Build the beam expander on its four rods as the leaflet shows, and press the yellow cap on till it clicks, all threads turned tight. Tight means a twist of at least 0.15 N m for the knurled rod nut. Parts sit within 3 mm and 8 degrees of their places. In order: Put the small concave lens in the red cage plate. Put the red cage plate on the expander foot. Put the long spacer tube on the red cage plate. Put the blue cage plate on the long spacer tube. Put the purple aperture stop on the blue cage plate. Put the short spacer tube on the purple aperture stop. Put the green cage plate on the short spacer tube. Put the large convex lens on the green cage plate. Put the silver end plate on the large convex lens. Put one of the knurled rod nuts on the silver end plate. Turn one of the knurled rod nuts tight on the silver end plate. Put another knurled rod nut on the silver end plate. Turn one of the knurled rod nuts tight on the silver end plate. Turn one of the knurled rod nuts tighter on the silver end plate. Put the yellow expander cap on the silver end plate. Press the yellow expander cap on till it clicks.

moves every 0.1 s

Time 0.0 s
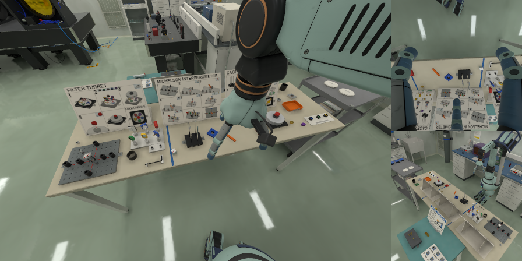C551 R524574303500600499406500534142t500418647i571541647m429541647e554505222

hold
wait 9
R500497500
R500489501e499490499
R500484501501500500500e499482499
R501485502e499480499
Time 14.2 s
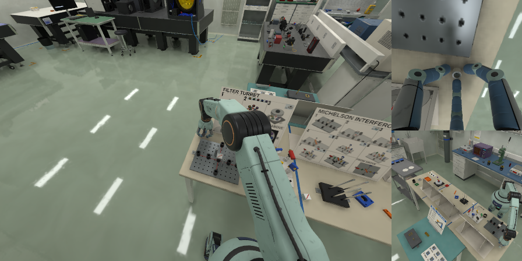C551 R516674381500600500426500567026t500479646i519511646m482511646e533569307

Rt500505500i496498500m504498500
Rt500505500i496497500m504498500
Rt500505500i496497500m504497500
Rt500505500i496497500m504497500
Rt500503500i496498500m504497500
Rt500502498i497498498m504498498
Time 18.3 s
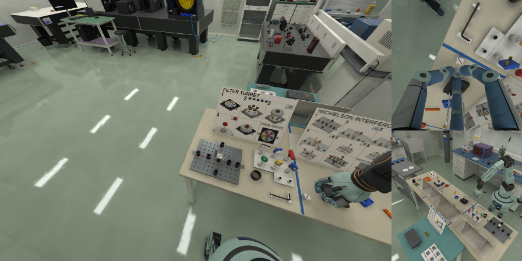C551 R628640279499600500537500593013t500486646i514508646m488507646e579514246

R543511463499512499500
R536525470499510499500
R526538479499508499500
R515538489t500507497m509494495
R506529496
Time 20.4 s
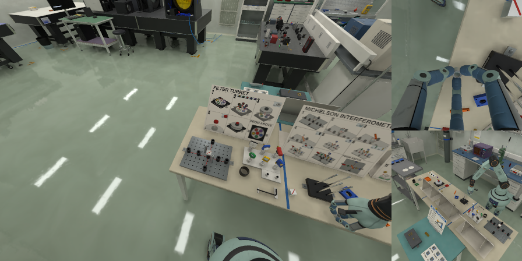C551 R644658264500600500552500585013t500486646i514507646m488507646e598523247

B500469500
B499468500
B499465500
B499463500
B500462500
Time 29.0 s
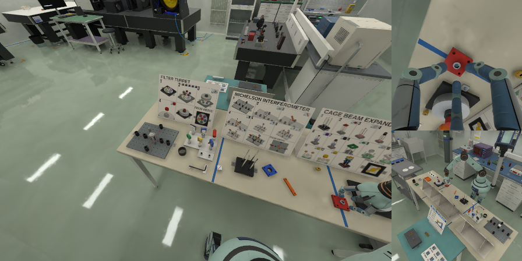C551 R671663279500600500523500597046t500467647i527515647m474515647e614540254

R501503502499461500500t500480500m481512500
R500503501499461500500i511506500
R500503501500461500500
R501502502500462500500i502501500
R500503502500465500500m499500500
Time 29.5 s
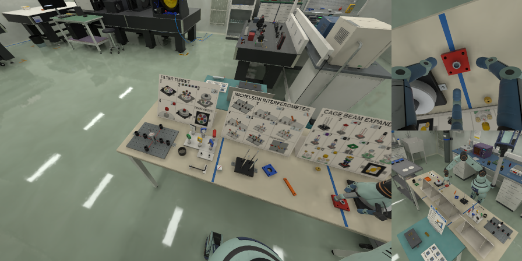C551 R672665280500600500452500588079t500452646i541524647m459524646e614541255

R500508501500474500500
R500511500500484500500
R500508500500492500500
hold
R500500500500500500500
R500500500
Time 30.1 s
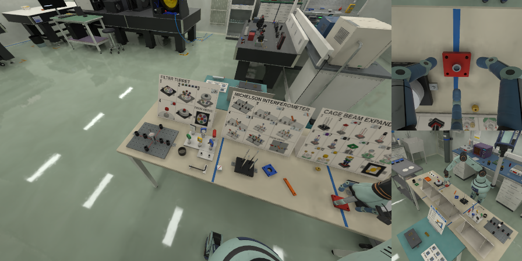C551 R672668280500600500434500575079t500452646i541524647m459524646e616543256

R500502500
R500508500
R500514500
R500514501
R500510500
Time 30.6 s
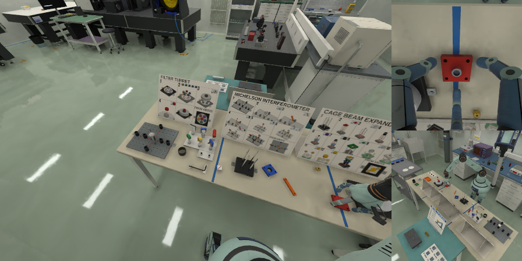C551 R672673280500600500435500576079t500452646i541524647m459524646e617546257

R500505500
hold
hold
Rt500505500i496498500m504497500
hold
Rt500505500i496498500m504498500
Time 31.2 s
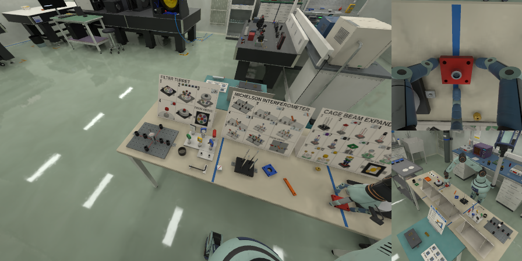C551 R672674280500600500435500576073t500456646i539522647m461522646e618547257

Rt500505500i496498500m504498500
Rt500505500i496497500m504498500
Rt500505500i496497500m504498500
Rt500501500i495497500m504498500
Rt500499500i500500499m504498500
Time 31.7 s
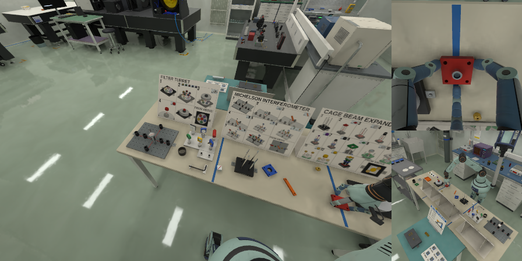C551 R672674280500600500435500576063t500461647i535520647m466519646e618546257

Rm504498500
Ri501500500m504498500
Rm504498500
Rm504498500
Rm504497500
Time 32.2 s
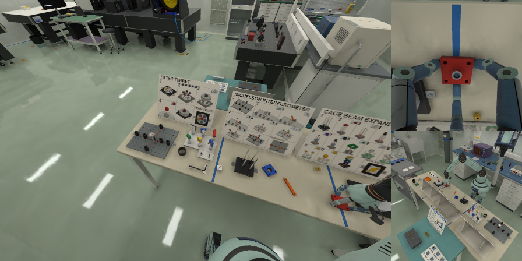C551 R672674280500600500435500576060t500459647i536521647m472516646e618546257

Rm504497500
Rm504497500
Rt500503499i496498499m503498499
Rt500507499i491495498m506497498
Rt500510498i488493497m509495496
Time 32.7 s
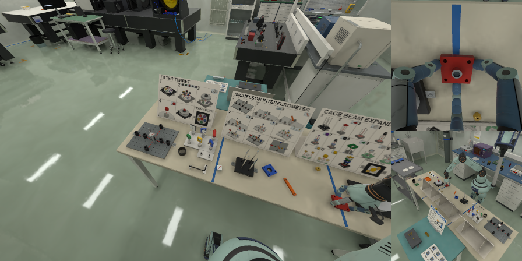C551 R672674280500600500435500576054t500461646i534520646m477514646e618547257

Rm509495496
R500500500
Ri491492498
Rm507495497
hold
R500498500
R497485501500501500500
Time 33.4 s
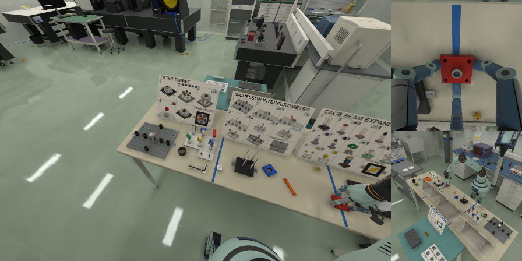C551 R672674280500600500435500576052t500461646i533520646m478513645e618546257

R491470504500504500500
R476464510500510500500
R462465516500517501500
R453470520500521501500
R449474521500523501500
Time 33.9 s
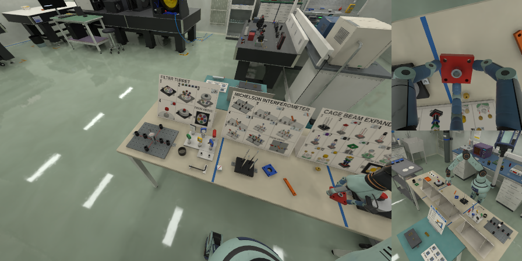C551 R657657287500600500454500589052t500461646i533520646m478513645e604532257

R448476521500523501500
R448476521500523501500
R449475522500523501500
R448475522500523501500i492491497m506496498
R447476522500523501500
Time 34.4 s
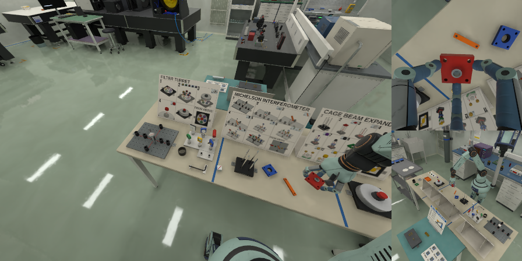C551 R629644299500600500495500600052t500461646i533520646m478513645e583519256

R448476522500523501500
R448475522500523502500
R448475522500523502500
R449476522500523501500
R448476522500523501500
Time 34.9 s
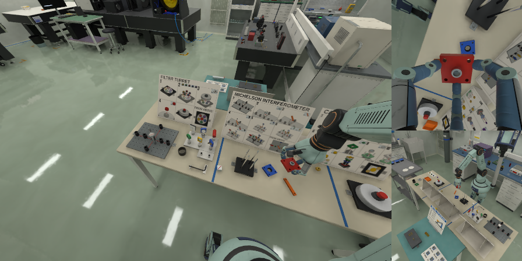C551 R601630311500600500538500593052t500461646i533519646m478513645e567513252

R449476521501523501500
R448477522501523502500
R449486522500523502500
R454499520500521501500
R470512514500513501500
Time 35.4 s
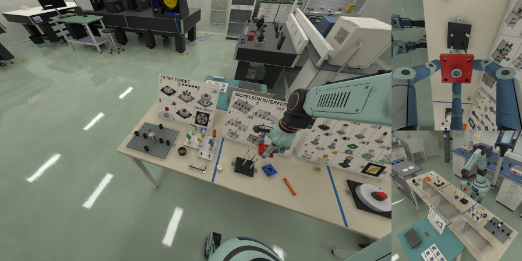C551 R575622322500600500572500569052t500461646i533519646m478513645e558511251

R488520506500505501500t500509498m504496498
R498515502
R500505500
hold
hold
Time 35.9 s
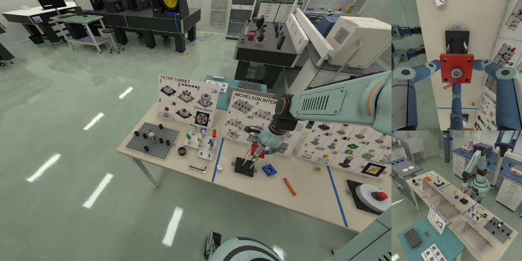C551 R571628324499600500575501566052t500461646i533519646m478513645e558512255

hold
R498501501501500501500
R497502502
R496502502500500501500
R496502501500500501500
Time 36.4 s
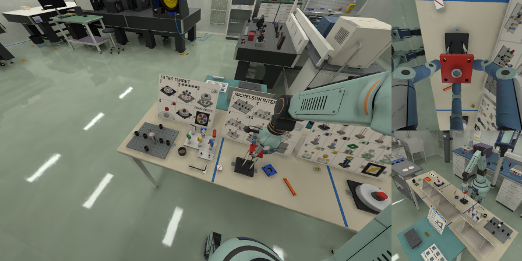C551 R570628324497600501575501566052t500461646i533519646m478513645e558513256

R498503501
R499505500
R500505500
R500505500
R500505500
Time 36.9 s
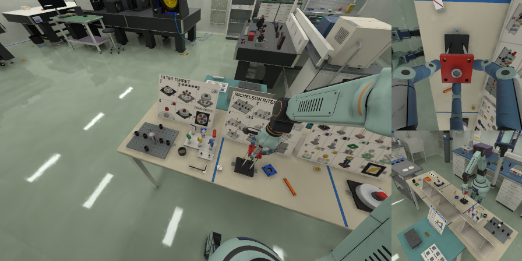C551 R570631324497600501575502566052t500461646i533519646m478513645e558513257

R500505500
R500504500
R500504500
R500505500
R500505500
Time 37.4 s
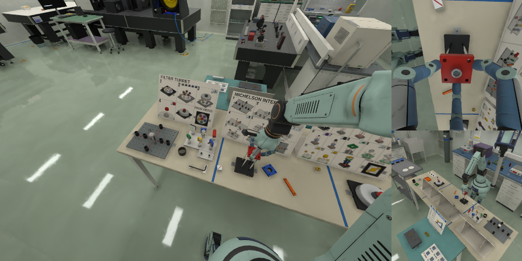C551 R570634324497600501575502566052t500461646i533519646m478513645e559514259

R500505500
R500505500
R500505500
R500504500
hold
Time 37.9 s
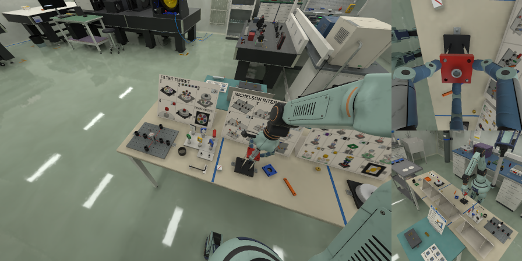C551 R570636324497600501575502566052t500461646i533519646m478513645e559515260

hold
R500500500
hold
R500501500
R499509500499500499500
R499515500498500496500
R498511501497500491500
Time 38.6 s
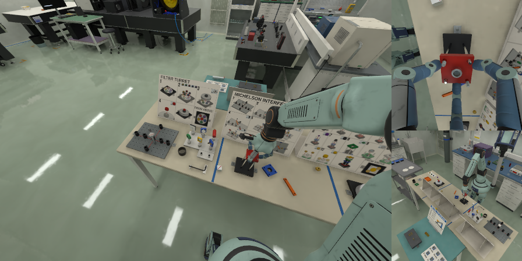C551 R570641324501600498575500566052t500461646i533519646m478513645e559516263

R497503501497500487500
R497498501496500486500
R497498501495500485500i493490498m504496499
R497498502495500485500
R497498501496500485500t500510497m505499498
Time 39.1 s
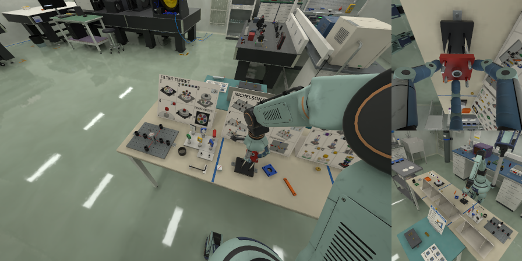C551 R569640324528596490573486567049t500462646i533520646m481509644e553519268

R497499501496500485500m504501499
R496501501496500485500t500509498m503500499
R496503502495500485500
R497504502495500485500
R497508502496500486500
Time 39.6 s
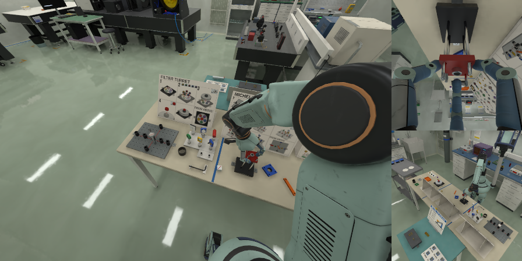C551 R568641325553583482567473569047t500462646i534520646m484509643e546524276

R497513502497500487500
R498520501498500491500
R499526501
R500529501499500499500
R500528501
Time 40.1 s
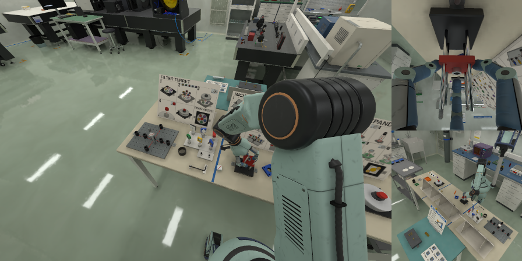C551 R568653325561576479564468570047t500462646i533520646m484509643e541534287

R500528501
R500528501
R500525501
R500521501
R499513501
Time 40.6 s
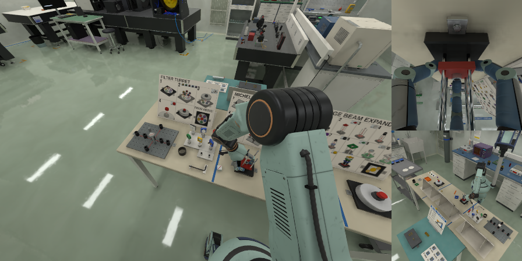C551 R568665325561576479564468570046t500462646i532519646m484509643e540542294

R500506501t500509498m499501501
Rt500511498i492493498m505498499
Ri494497499m507496498
Rt500507498i496498499m506496497
Rt500502499i499499499m501498499
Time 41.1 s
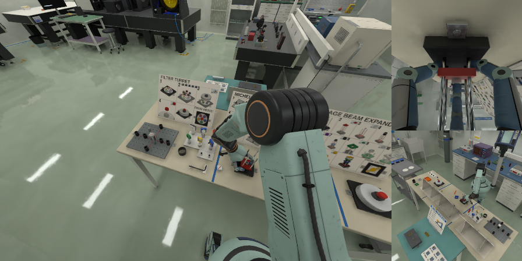C551 R568666325561576479564468570041t500465646i529513646m483510644e539543295

Rt500498500i502500500m498500500
Rt500496500i503501500m497502500
Rt500495500i505503500m495503500
R500500500t500493500i507506500m486509501
Rt500493501i505506501m486508502
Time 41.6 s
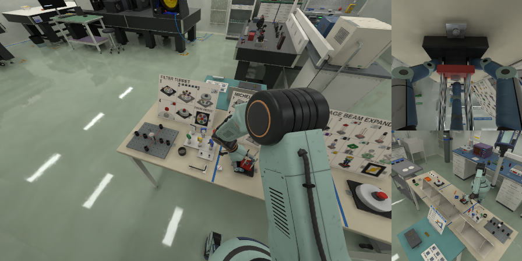C551 R568666325561576479564468570058t500459646i535518646m474516645e540543294

Rt500493501i503505501m489506502
Ri500502501m494503501
Rt500494500
Rt500494501
Ri499500500
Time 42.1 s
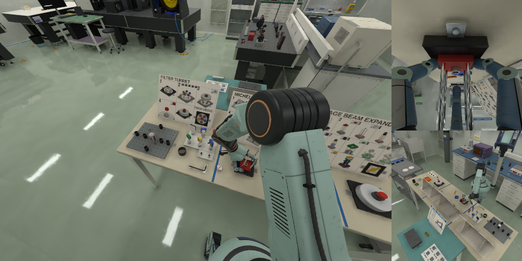C551 R568666325561576479564468570068t500456646i536521647m465520646e540543294

hold
R500499499t500490500i503502500m496502500
R500487499t500489500
R500474499t500491500
R500465500t500503500m498501500
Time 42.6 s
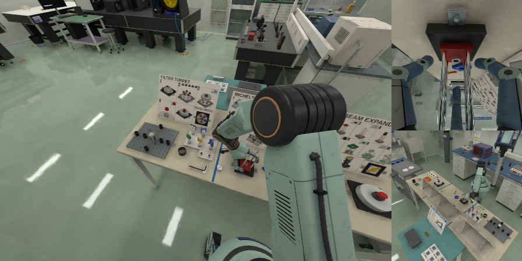C551 R568658325561576479564468570079t500446647i538522647m462522646e540539291

R500464500501500502500t500508500
R502471500502500507500t500508500
R503480498504500513500t500505500
R505485497507500523500
R507487497508500531500
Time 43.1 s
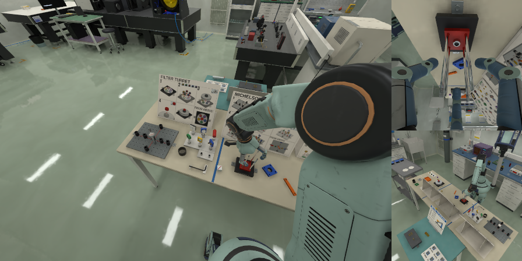C551 R569646324538591487571480568074t500455647i539522647m461522646e548525277

R507487497509500533500
R506487498510500531500
R505484500508500523500
R504480500505500514500
R503471499502497507500
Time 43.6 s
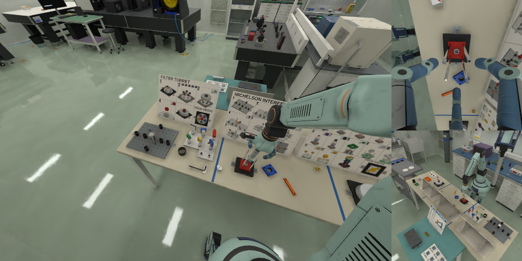C551 R570637324498600501574501567074t500455647i539522647m461522646e559515262

R505465498500492502500t500501500i499499500m501500500
R512474497500480500500t500505499i494497499m505497499
R519491496500468500500t500501500i499500500m501500500
R522499496500462500500
R522501496500462499500i502501500
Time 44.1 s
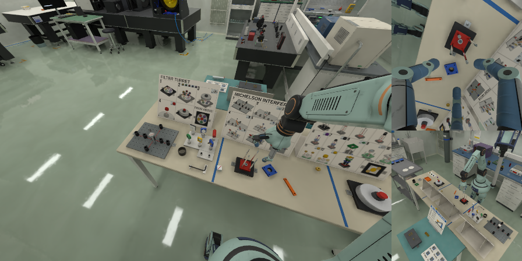C551 R578628322497600501533501594070t500457647i537522647m463522646e560513255

R522500496500462499500i501500500m499500500
R522500495501462499500
R522500495501462499500
R522500495500461499500
R522500496500462499500
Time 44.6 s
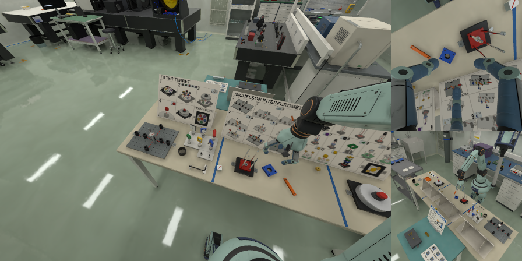C551 R590628320497600500463499593071t500456647i537522647m462522646e564513255

R522500496500462499500
R522499495500462499500
R522499495500462499500
R522500495501462499500
R522500495500462499500
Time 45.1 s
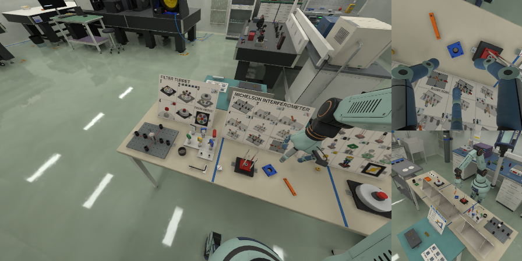C551 R602628317498600500411498546071t500456647i537522647m462522646e568514255

R522500495500462499500
R522500496500462499500
R522499496500462499500
R521502495500462499500
R520513495500465499500
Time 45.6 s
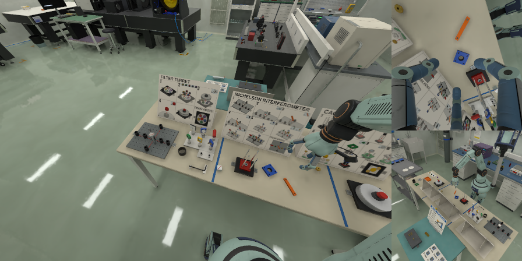C551 R614629314499600500403499477071t500456647i537522647m462522646e572515256

R518525496500470499500
R511528498500481499500
R504525500500492499500
R501515500
R500505500
